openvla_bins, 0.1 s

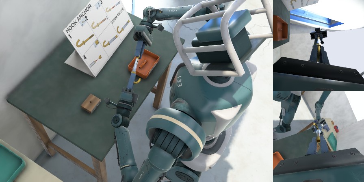R 8 -162 1297, -25 93 -25, -38 -33 -86, 14. L -15 -64 1270, 25 -93 25, -1 -27 -96, 9. Base. Camera 2043, 6 -52 -85

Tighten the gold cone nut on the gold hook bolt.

128 128 128 117 170 117 0 128 128 128 140 87 140 1 128 128 128
